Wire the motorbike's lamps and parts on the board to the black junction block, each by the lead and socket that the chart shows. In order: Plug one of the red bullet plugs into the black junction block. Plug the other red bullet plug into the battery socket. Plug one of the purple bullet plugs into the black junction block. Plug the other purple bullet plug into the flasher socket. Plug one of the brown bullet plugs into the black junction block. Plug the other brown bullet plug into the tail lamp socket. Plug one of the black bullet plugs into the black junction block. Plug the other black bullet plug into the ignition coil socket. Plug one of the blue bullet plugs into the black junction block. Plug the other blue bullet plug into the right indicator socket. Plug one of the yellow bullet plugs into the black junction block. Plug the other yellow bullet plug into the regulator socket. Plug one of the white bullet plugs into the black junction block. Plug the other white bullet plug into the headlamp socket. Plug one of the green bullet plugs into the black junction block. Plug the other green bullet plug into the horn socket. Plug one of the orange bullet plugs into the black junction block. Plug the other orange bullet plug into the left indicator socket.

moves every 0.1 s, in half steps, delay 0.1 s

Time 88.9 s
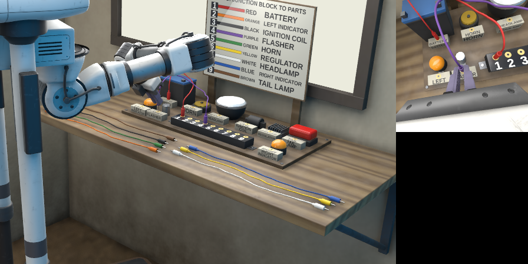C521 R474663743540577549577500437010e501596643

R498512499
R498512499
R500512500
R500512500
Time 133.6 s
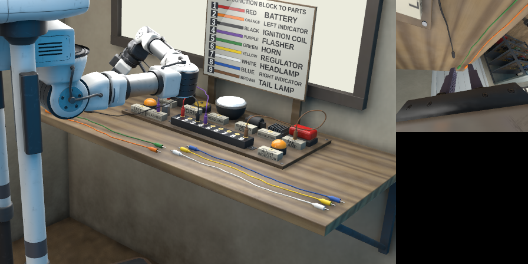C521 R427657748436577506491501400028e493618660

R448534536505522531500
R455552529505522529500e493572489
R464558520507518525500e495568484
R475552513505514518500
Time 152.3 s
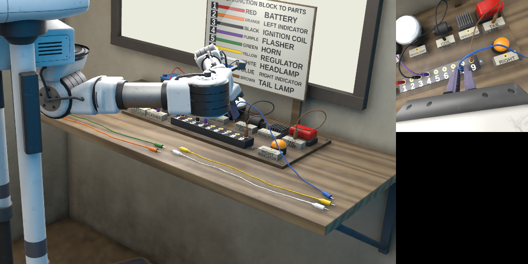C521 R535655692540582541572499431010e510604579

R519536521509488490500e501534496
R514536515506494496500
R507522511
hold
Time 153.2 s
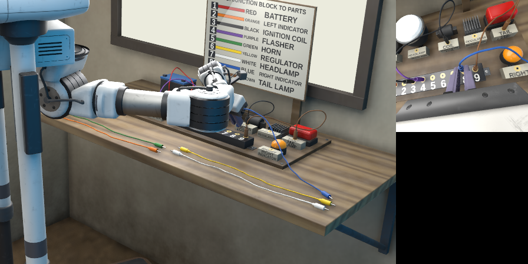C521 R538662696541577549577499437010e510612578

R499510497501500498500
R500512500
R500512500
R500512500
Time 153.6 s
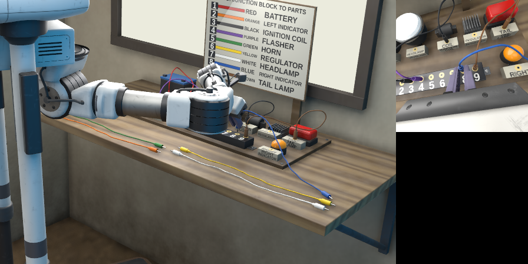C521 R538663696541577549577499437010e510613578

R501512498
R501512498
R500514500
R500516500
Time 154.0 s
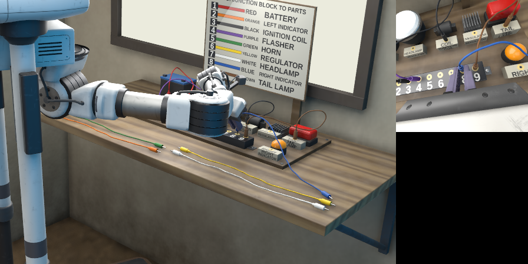C521 R538665696541576550578499437010e510615578

R500518500499500502500
R500518500
R500522500
R500524500
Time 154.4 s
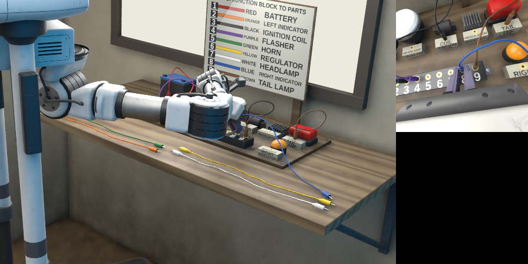C521 R538667696542576550577499437010e510616577

R500526500
hold
R500516500e501496503
R500510500
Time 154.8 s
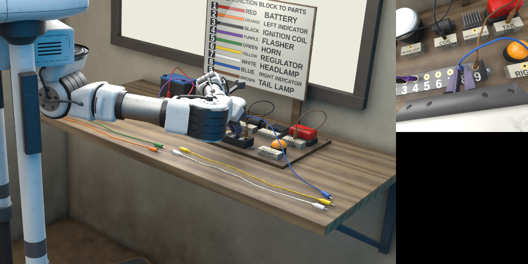C521 R538668696542575551577499437010e510617577

R500506500
R500500500
R500498500
hold
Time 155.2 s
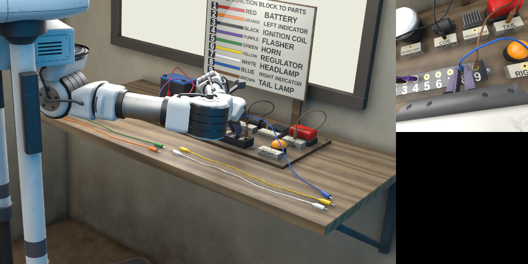C521 R538668696541576550577500437010e510616577

hold
hold
R500498500500500500513
hold
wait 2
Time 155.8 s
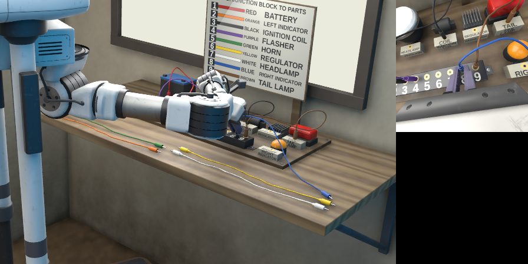C521 R538668696541577550577500437010e510616578

hold
hold
R501500498
R494490492
R488478484
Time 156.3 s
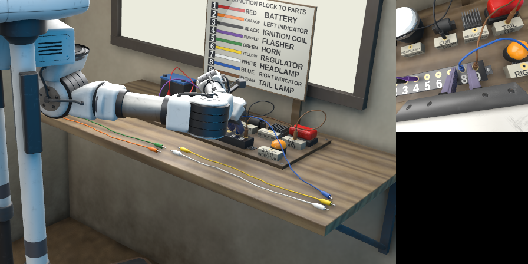C521 R538668696541577550577500437023e510616578

R483462467494496504500
R483452448489490509500e485446462
R496454434481484513500
R506464428476478515500
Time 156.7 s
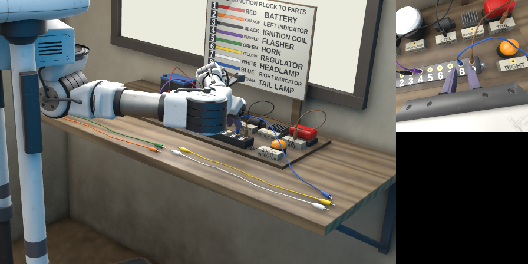C521 R536661689537579548579499439023e508610572

R515472427473476519500
R517476428473476519500
R517474428472476516500e490466491
R517474428470476514500
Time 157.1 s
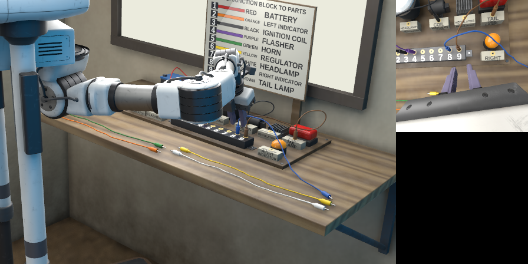C521 R538654675521590538588499452023e505602566

R521476429468476513500
R527484431468476513505
R533488437469476511500e504476520
R537494438468476508500e506476527
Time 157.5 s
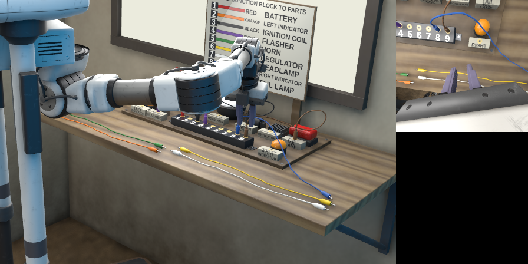C521 R542650660507598520595499468023e504596566

R544500443468476507500e508476534
R549506446467476506500
R557508449467476504500
R558512451466476502500
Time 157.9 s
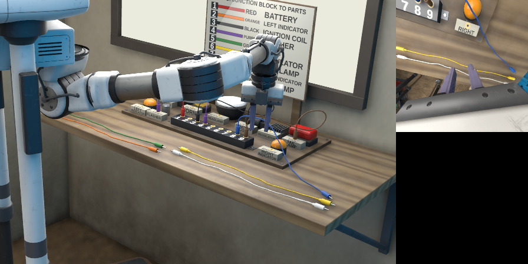C521 R550649648500600499599500485028e506592572

R560514452466476502500
R559516454466476500500e512496548
R561516455467476498500e510494547
R561514455468476496500
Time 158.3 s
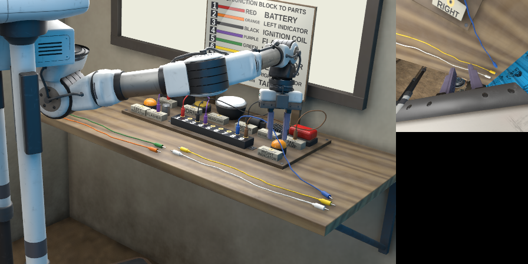C521 R562652638500597476600501502028e508592581

R561514455466476493500
R561514455466476493500
R562514453467476491500
R561516455468476490500e504504527
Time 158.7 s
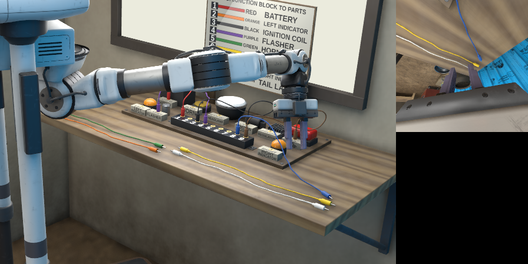C521 R574655629508589455598501518028e510592589

R559522454468476490500e503506522
R556526457468476488500e505514516
R549542459473476487500e506522506
R541560465475478488500e504526506
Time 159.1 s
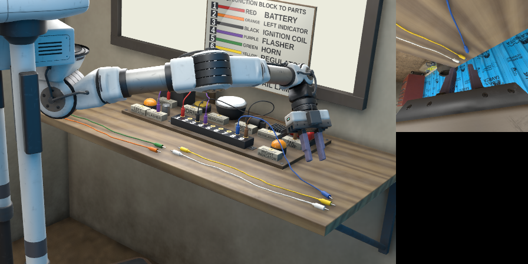C521 R586659620522576438594501534028e511594594

R528560471480482489500e507528504
R518548483486488491500
R508528490493494496500
R503514497
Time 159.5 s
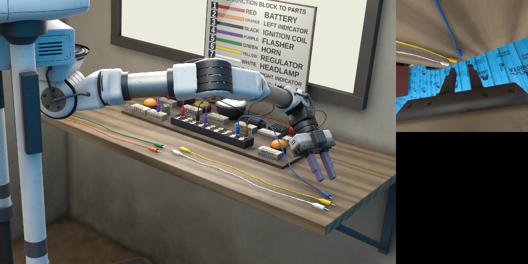C521 R592669614534564432589500545028e512600595

hold
hold
R499510502500500500491
R499520502
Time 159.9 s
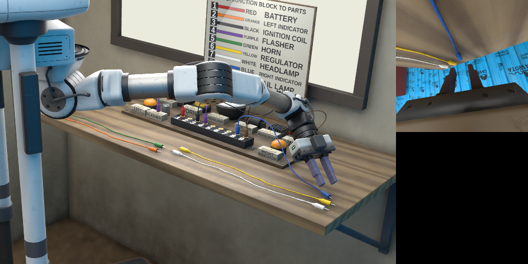C521 R593671613535563431589501546028e512601595

R500528500
R500528500
R500522500
R500518500
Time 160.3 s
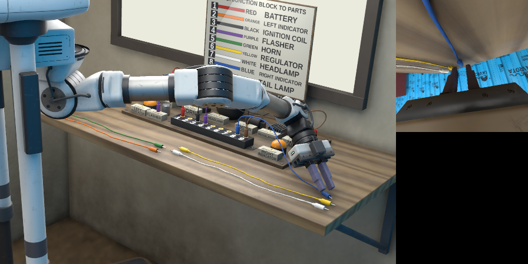C521 R593676613535563431589501546019e513604596

R500512500
hold
R500502500
R500500500501500498480
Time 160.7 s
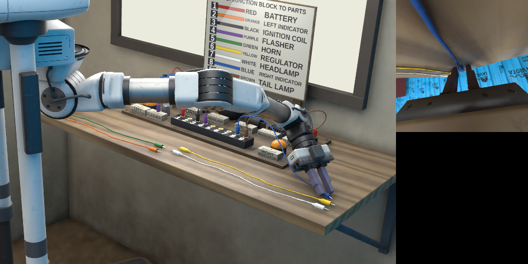C521 R593678613535563431589501546019e513606596

hold
R500500500500500500500
hold
hold
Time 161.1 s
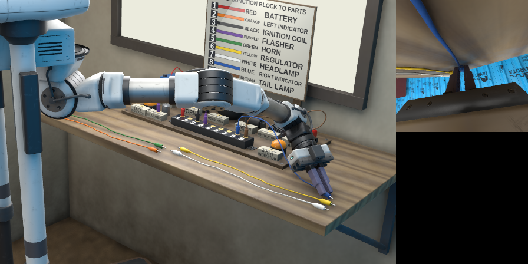C521 R593678613536563431589500546010e513606596

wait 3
R499484502504502501500
R498466506507506504500
R496440513515512507500e496466501
R491428520520516509500
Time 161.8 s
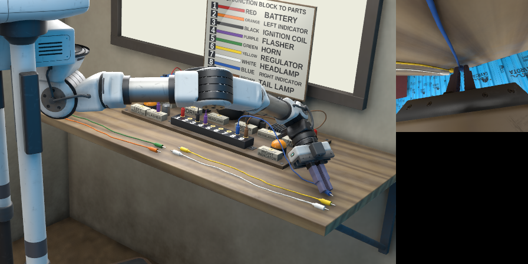C521 R593675614534565432590500545010e513604596

R488424530526520511500
R484434535530524512500
R483446541530524512500
R481452540530524510500
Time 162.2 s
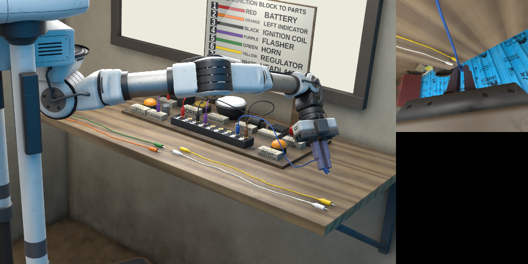C521 R590661619520578441595500532010e512598596

R480456542531524508500
R481456540534524507500
R481458540534524505500e496480494
R479458537533526502500
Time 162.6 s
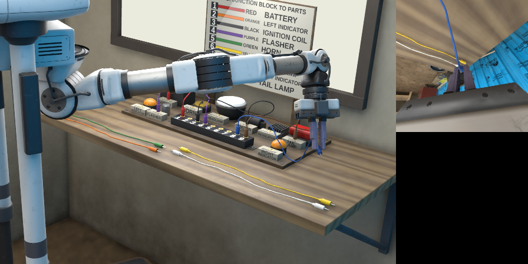C521 R586652628507590457599500516010e512596598

R479460539533524502500
R479466539533524502500
R479472539534524500500
R477478539534524498500
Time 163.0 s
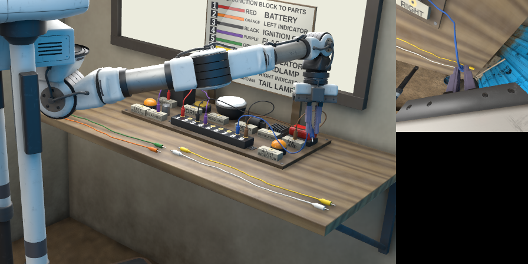C521 R582643636500598479600500498010e511592594

R474484540533524496500
R474490540533524496500e490500446
R474496540533524494500
R474500540533524494500
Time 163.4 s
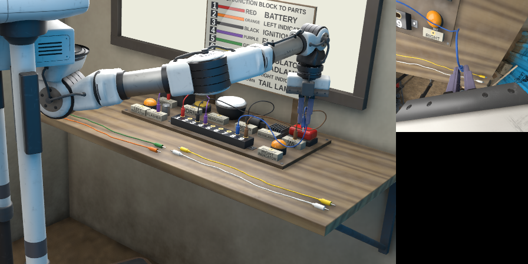C521 R577640644501600502598499481010e509592585

R472508539532524492500
R472514541531524489500
R470520541532524487500
R470522541532524487500e482524444
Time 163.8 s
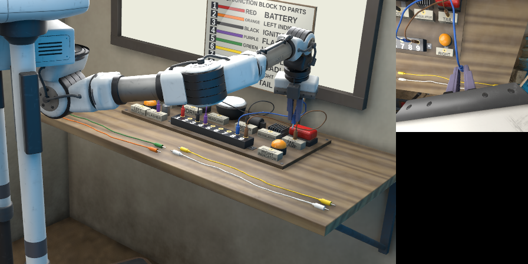C521 R572641652510597523593499464010e507596572

R470526541530524486500
R469526543528524484500
R467526542528524484500
R470530541528524484500
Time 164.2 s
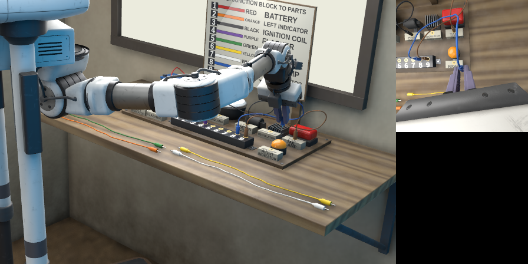C521 R566646661525588540586498449010e503601562

R479550537521518486500e495530484
R491568535514512490500e504534501
R498566525508506496500
R504550514
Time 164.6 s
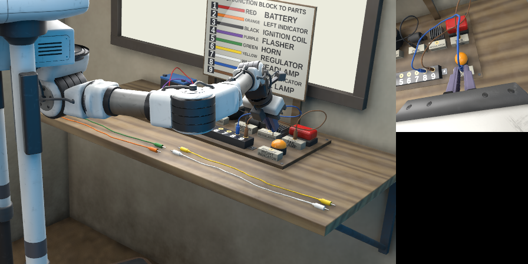C521 R562655669539578548578499438010e502607559

R503526503
R502510501
hold
hold
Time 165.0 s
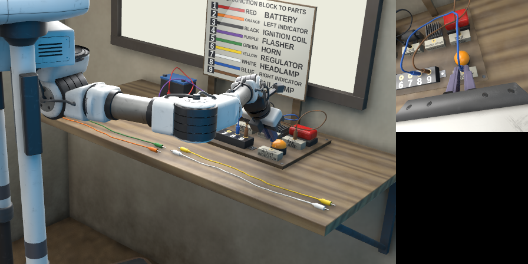C521 R562662670540577549577500437010e503611560

R501502498501500498500
R501506498
R501510498501500498500
R500512500
R500512500503500499500
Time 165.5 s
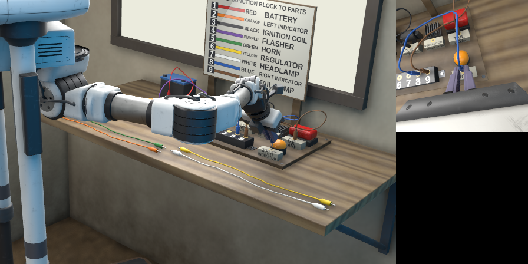C521 R562663670541577549577499437010e503612559

R498512499
R499512497
R500512500
R502514501
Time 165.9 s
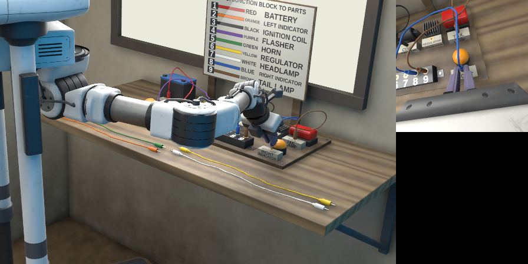C521 R562666670541576550577500437010e502614559

R502516501
R502518501e503498505
R500518500e505498504
R502520501e503502505
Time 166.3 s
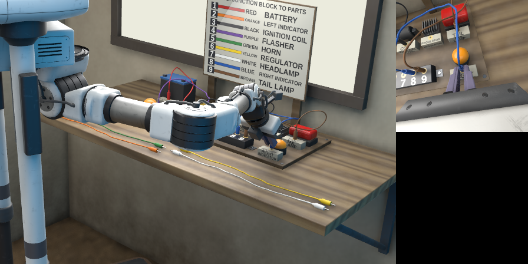C521 R562667670541576551578500437010e502615559

R502526501e501512503
R502526501e501512503
hold
R500514500
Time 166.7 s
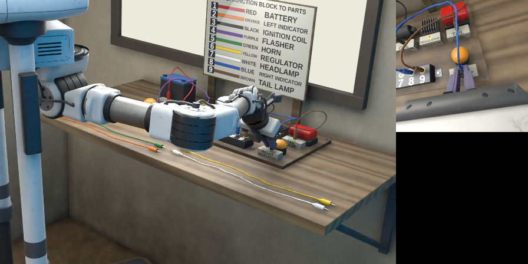C521 R562669670542575551578499437010e502616558

R500510500
R500506500
R500500500
R500498500
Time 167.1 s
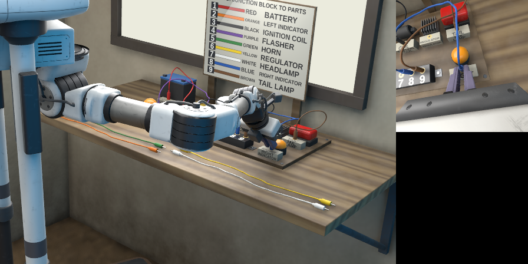C521 R562669670542575551578499437010e502616558

R500496500
hold
hold
hold
